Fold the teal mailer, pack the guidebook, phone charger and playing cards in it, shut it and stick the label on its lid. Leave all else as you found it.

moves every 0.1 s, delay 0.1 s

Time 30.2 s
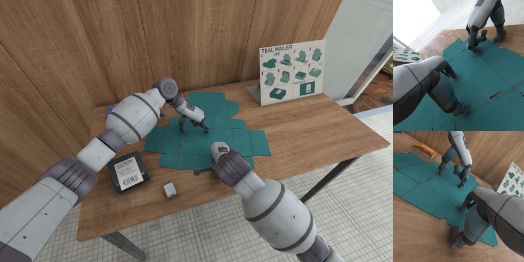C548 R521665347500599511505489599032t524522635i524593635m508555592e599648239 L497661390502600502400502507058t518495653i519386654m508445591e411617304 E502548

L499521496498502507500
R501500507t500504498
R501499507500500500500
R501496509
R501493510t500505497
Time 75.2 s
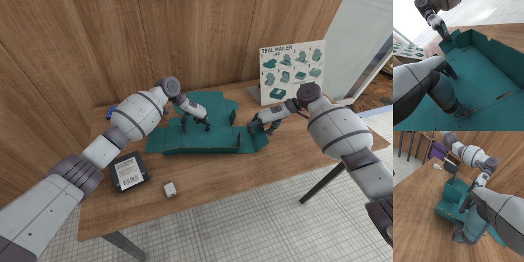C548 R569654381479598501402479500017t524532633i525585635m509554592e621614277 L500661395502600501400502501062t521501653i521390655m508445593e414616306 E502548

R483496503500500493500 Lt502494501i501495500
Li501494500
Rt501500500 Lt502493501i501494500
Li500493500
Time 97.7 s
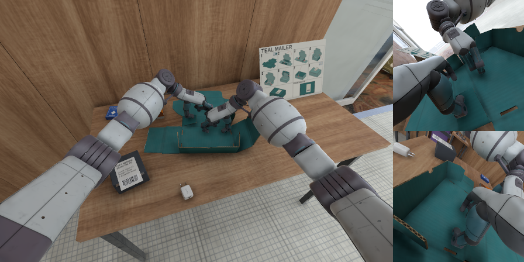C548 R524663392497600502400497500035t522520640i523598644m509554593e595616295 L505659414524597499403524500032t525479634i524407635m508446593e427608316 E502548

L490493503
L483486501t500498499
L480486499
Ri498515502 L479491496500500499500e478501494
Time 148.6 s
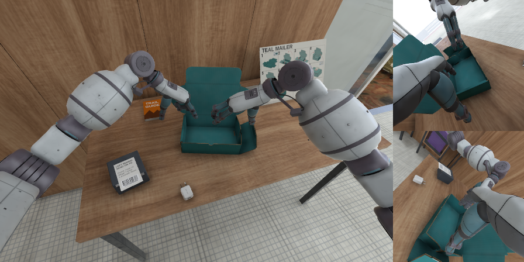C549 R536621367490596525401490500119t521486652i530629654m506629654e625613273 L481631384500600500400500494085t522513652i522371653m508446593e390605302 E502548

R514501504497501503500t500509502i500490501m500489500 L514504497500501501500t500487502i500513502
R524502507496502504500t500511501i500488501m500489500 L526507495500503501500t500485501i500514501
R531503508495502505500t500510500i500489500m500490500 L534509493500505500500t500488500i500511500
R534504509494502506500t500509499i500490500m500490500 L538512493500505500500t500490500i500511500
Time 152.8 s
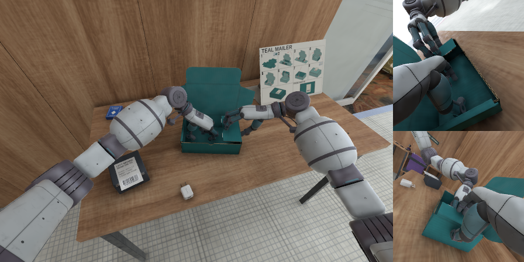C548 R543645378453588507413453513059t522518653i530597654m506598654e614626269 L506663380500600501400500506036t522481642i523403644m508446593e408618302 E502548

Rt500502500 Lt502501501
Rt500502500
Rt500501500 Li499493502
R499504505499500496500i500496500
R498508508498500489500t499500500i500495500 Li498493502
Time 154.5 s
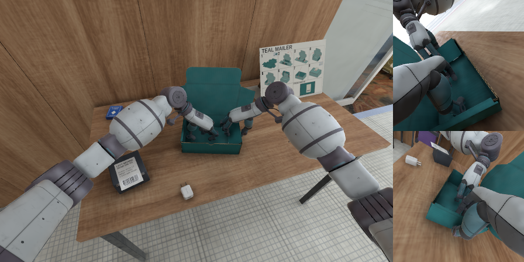C548 R545655382494600501401494515038t522530653i530587654m506590654e614617280 L506663380501600501400501506036t522481641i523403643m508446593e408618302 E502548

R502506503498500492500t500502500i500497500
R502505502499500494500i500497500
R502504502499500497500m500499500
Rt500501500
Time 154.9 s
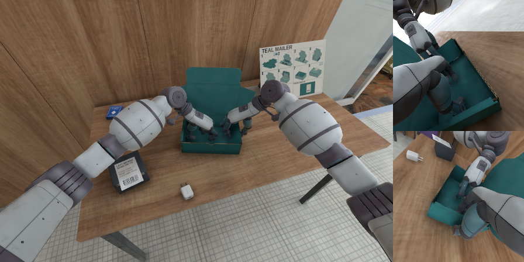C548 R546656382503600500401503515034t522532652i530585654m506588654e614616282 L506663380501600501400501506036t522480641i523402643m508446593e408618302 E502548

Rm500499500 Lt502502501
R501502502 L501502502500500500500t503502501
hold
R501502502 Lt502502500i499494502
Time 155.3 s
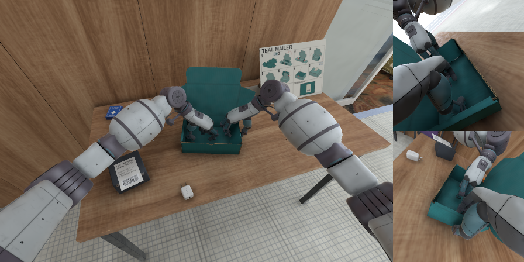C549 R546656382503600499401503515034t522532652i530585654m506588654e614615282 L506663380501600501400501506037t523481642i522401644m508446593e408618302 E502548

Rt500502500i500497500m500498500 Lt499500500i499499501
Rt500504500i500496500m500497500 Lt498500500i500500501
Rt500505499 Li500502500
R500503501t500507498i500495499m500497499 L499507500499500501500i500503499
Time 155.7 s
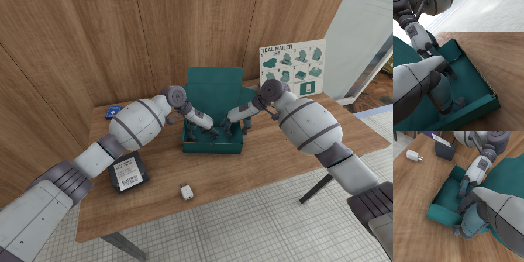C549 R546656382503600499401503515032t522532653i530583654m506586654e614615282 L506662380502600501400502506041t524482642i522396645m508446593e408618301 E502548

R500505501500500498500t500509498i500494499m500496499 L499514499499500502500i500504499
R501506500500500496500 L499518498499500503500i500505499
R502507500500500494500t501509499i500493499 L499519498t499499500i500506499
R502507501499500494500t501510498i500493498m500497499 L499519498498500502500i501507500
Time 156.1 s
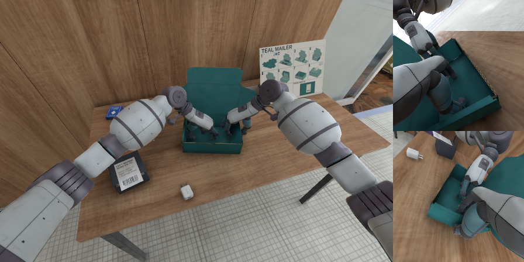C549 R546657382507600500401507515028t521535652i530581654m506584654e614615283 L506663381501600501400501505040t523482642i522397643m508446593e408618302 E502548

R502507502498500494500t502510498i500492498m500496499 Li501509501
Rt501510498i500491498m500495499 Lt500499501i501510501
R502505501499499498500t501510498 L498518498i501510501
Rt501511497i500491498m500496499 Li501510500
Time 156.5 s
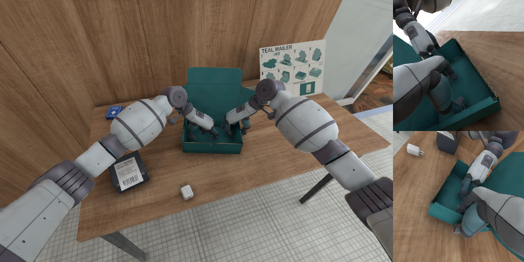C549 R547657382513599498402513515022t522538652i530579654m506582653e613614285 L507663381501600500400501505039t522481641i522398643m508446593e409618302 E502548

Rt501512497i500490497m500495499 Li501511500
R502503501500500502500t502513497i500489497
R503501501501500509500i500488497m500494499 Lt502501501
R504499501501500514500t502514496 Li501508501
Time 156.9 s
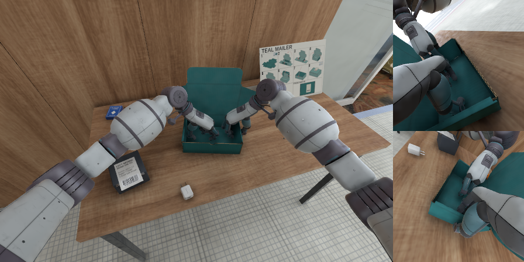C549 R547657382511599499402511514020t522540652i530578654m506581654e614614284 L507663380500600500400500505036t521481642i523402643m508446593e409618302 E502548

R503499501501500510500t502516495i500487496m501493498
Rt502516495i499486495
Rt502516495i499485495m500492497 Lt502500501
Rt502517495i499485495
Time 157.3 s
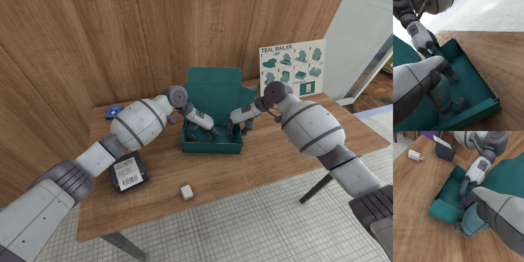C549 R547657382500600501401500514017t522541651i530577654m506580654e615616281 L507663380500600500400500505037t522482642i523404643m508446593e408618302 E502548

Rt503519494i500484495 Li500506501
hold
Rt503521493i500483494m501492497 Lt503499501i501505500
Rt503522493
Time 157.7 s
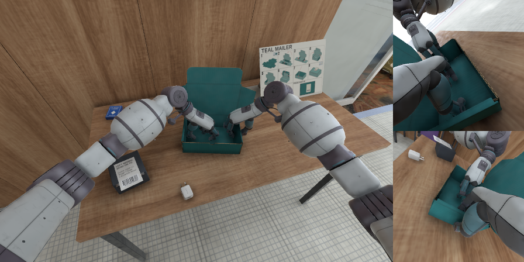C549 R547657382500600501401500514015t521541652i530576654m505578654e615616281 L507663380501600500400501505037t522482642i523404643m508446593e409618302 E502548

Rt503523492i499482493m501491497
R499500500 Li500504501
Rt504524491i499481493
Rt504525491i500481493 Li500503501
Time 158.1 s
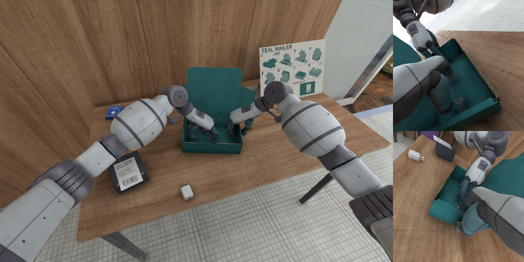C549 R547657382500600501401500514014t521542652i529575654m506577654e615616280 L507663380500600500400500505036t522482642i523404643m508446593e409618302 E502548

Rt505526490i500481492m500491496
Rt505527489i500481492 Lt503499502
R499499501 Li500502502
Rt505529489i500480492 Lt504499502
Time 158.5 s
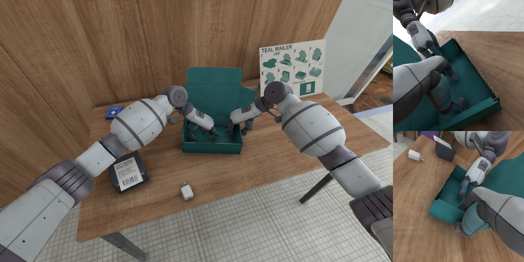C549 R547657382500600501401500514013t521542651i529574654m506577654e615616280 L506663380500600500400500506036t522482642i523404643m508446593e409618302 E502548

R498497501 Li500501502
R498496501t505530488i501478491m501490496
hold
Rt506532487 Li500500501
Li499500501
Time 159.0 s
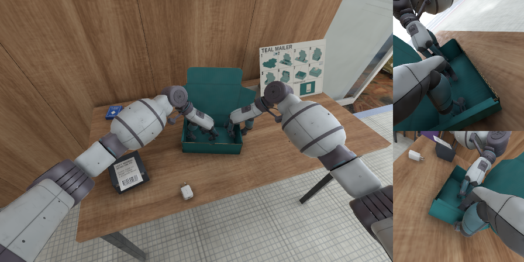C549 R547656381500600500401500514011t522542652i531573654m506575653e615616280 L506663380500600500400500506036t522482642i523404643m508446593e408618302 E502548

Rt505533485i498478490m500491496 Li499499501
Lt504499501
Rt506535484i498477489 Li499499502
hold
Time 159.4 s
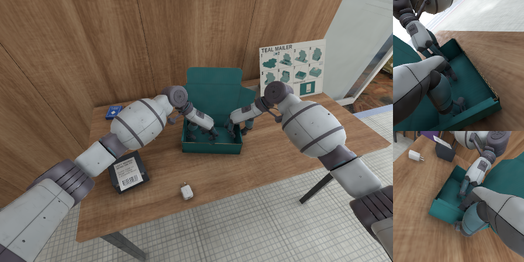C549 R548656381500600500401500514010t522543652i531572654m506575653e615616280 L506663380500600500400500506036t522481642i523404643m508446593e408617302 E502548

Rt506535484i498476489m500490496 Li499499502
Li499498502
R498495502
R498494503t508536483 Lt504499501
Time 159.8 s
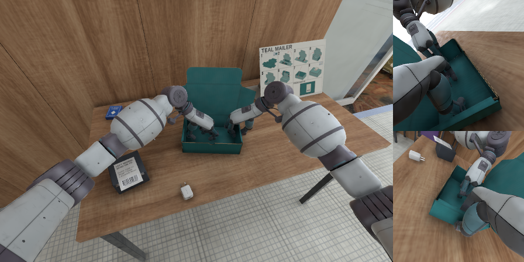C549 R548656381500600500401500514009t520543652i525571653m506574653e615616280 L506663380500600500400500506036t522481642i523404643m508446593e408617302 E502548

Li499498502
Li499497502
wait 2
Lt504498501
hold
Li499496503
hold
Rt508534484m500492496 L498518498t504498500
R498497502t507528488i505482492m500495497 L498506498
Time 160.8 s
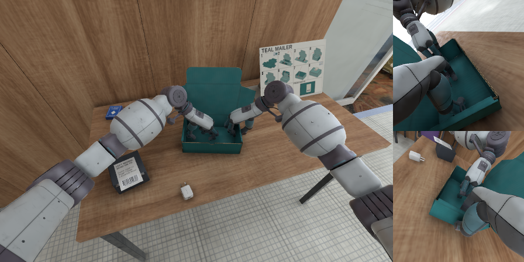C549 R548656381500600500401500514008t520543651i525571653m506574653e615616280 L506663380501600500400501506036t522481642i523403643m508446593e408618302 E502548

R498498502t506522492i505486494m500497498 L499490499
R499499502t504515495i503491496m500499499 L500469499t501500500i499496502
R500501500t502508498i500495498m500501500 L501451500t498502500i500499499
R501504498t501505499i500496499 L501448500t497502500i501502498
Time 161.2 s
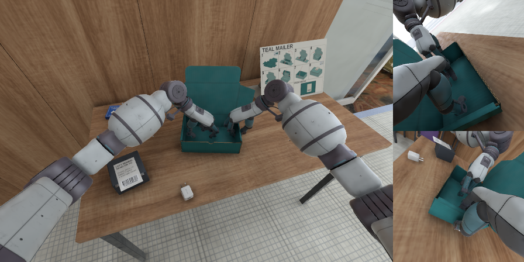C549 R547655381500600500401500514009t523544651i530572653m505575653e615615279 L506654379500600499400500506036t526480642i522400646m508446593e408616302 E502548

R501505498t501504499i500496499 L501456500500500500500i501503498
Rt500503499i500497499m500500501 L500473500t498501500
R500502501t500505499i500495499m500499501 L499489500
Rt500505499i500496499
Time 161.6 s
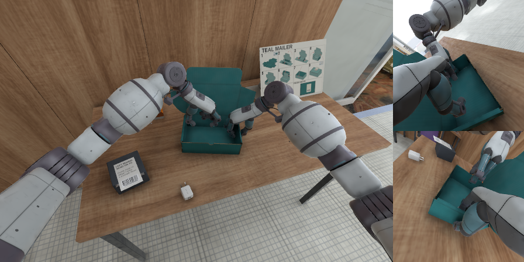C549 R547656381500600501401500514012t523542652i530573653m505576654e615616279 L506639380500600500400500506037t523481642i523402644m508446593e406610307 E502548

Rt500504499
R500502500t500505499
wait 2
L501502500
hold
Ri500497500
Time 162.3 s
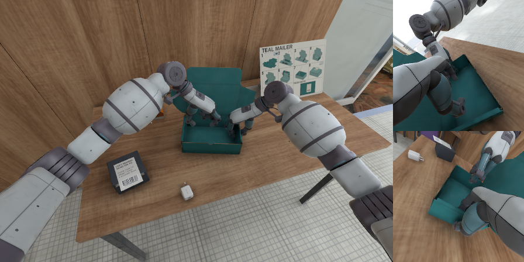C549 R547656381500600500401500514012t523542652i530572654m505576654e615616280 L506639380500600500400500506037t522481642i523402644m508446593e407610307 E502548

Rt500504499 L500501501
hold
Rt500505499i500496499
L502501499t501497495i501503495
L508500497501501499500t502495492i502505492
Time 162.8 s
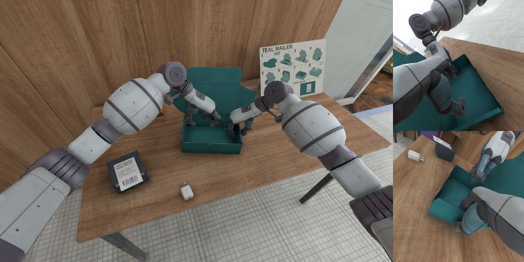C549 R547656381500600500401500514012t523542653i530572654m505576654e615616280 L506639380500600500400500505037t522481642i523402644m508446593e407610307 E502548

L514499494503501498500
L519499493504500497500t501496496i501504496
L521499492504500497500t500497499i500504499
L523499491504500497500t500497499i500504499e505505498
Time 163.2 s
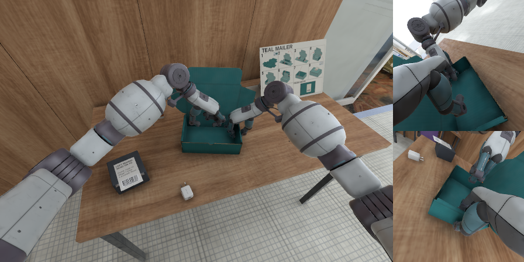C549 R547656381500600500401500514012t523542653i530572654m505576654e615616280 L511639378502600503400502506029t524476634i525408636m508446593e408612306 E502548

L523498491504500497500i501505500
L524498490504501496500t500498500i501505500
L524498490504501496500t500496500i501505500
L524498491505500496500t500496500i500505500
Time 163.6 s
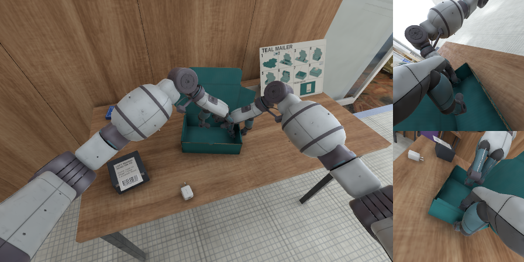C549 R547656381500600500401500514012t523542653i530572654m505576654e615616280 L519638375506600508400505506024t524473633i525413635m508446593e411614305 E502548

L524498491505500496500t500496500i500505500
L525499490504501496500t500497500i500505500
L524499490504501496500t500497500i501505500
L524498491505500496500t500497500i501505500
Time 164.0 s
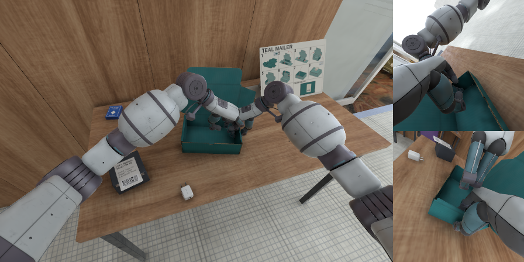C549 R547656381500600500401500514012t523542653i530572654m505576654e615616280 L531637371512598515401511508015t524469633i526420635m508446593e414617304 E502548

L524499491505500497500t500496500i501505500
L523501492504500497500t500496500i500505500
L520505493503500497500t500496500i500505500
L516509496t499496500i500505500
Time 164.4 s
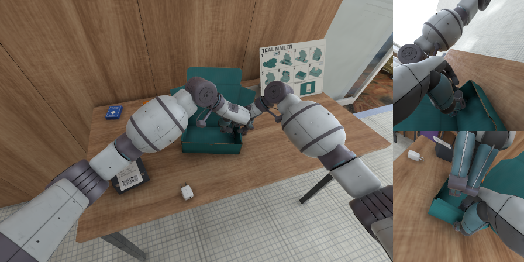C549 R547656381500600500401500514012t523542653i530572654m505576654e615616280 L540637367516597521401514509008t524464634i527426635m508446593e418620303 E502548

Rt499505499m500498500 L511512498t500496500i501505500
L508512500t500496500i501505500
L505510500t500495500i500505500
L502506500t500495500i500503500
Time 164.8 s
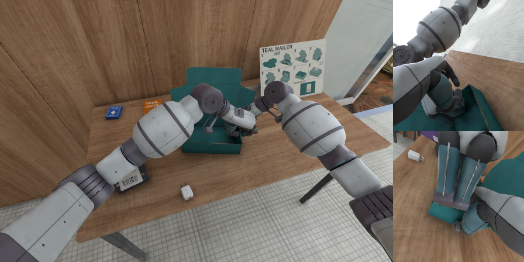C549 R547656381500600500401500514011t522542653i530572654m505575655e615616280 L546641366517596522402516509000t524460634i528432635m508446593e421623301 E502548

Lt500495500
Lt500495500
Lt500495499
Lt500495499
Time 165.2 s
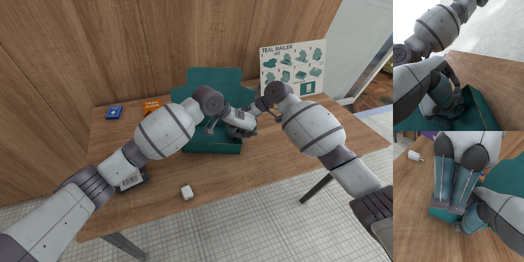C549 R547656381500600500401500514011t522542653i530572654m505575655e615616280 L546642366518596522402516509000t524454634i528435636m508446593e422623301 E502548

Lt501496498i501504498m500500499
L500500501t501491495i502510495m500501496
L500499501t501496497i501506497
Lt500499499i500502499m500500496
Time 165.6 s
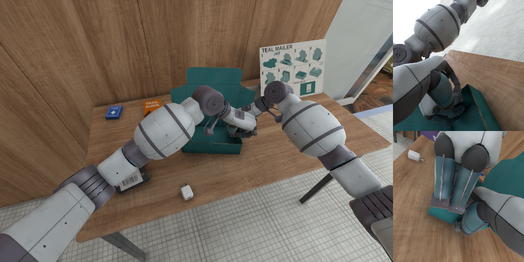C549 R547656381500600500401500514011t522542653i530572654m505575655e615616280 L546642366518596522402516509000t524451633i528436635m508446591e422623301 E502548

Li500500499m501500496
Lt500499499m501500496
Li500500499m500500497
Li500501500m500499498
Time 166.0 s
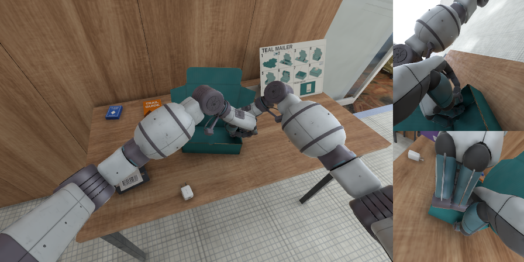C549 R547656381500600500401500514011t522542653i530572654m505575655e615616280 L546642366518596522402516509000t524452633i528435635m509446586e422623301 E502548

L500504500501501499500
L500509500
L500513500501501499500m500500501
L500512501
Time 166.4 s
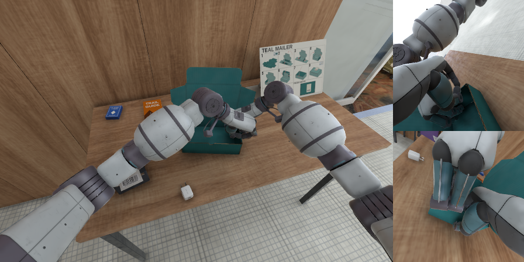C549 R547656381500600500401500514011t522542653i530572654m505575655e615616280 L546644366519596523402517510000t524452633i528435635m509445584e422624300 E502548

L500511501
L500513500t501497499i501504498m500500501
Rt499506499i499495499m501498499 L500515500i501504499m500500502
L500518500m500500503
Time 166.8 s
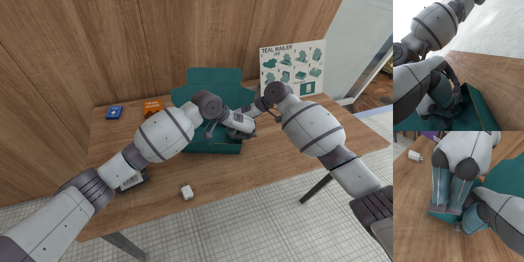C549 R548657382500600501401500514011t522542653i530572654m505575655e615616280 L547646367520595523402518510000t524451631i528434634m509445586e422625300 E502548

L500520500i501505500
L500522500
L500523500
L499525500
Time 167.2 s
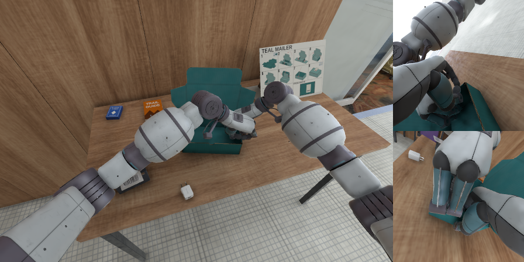C549 R548657382500600501401500514010t521542653i529571654m506574654e615616281 L547646367520595523402518510000t524452631i528434633m509445588e422625300 E502548

L499526500
L499527500
Rt502506499 L500527499
Rt502506498
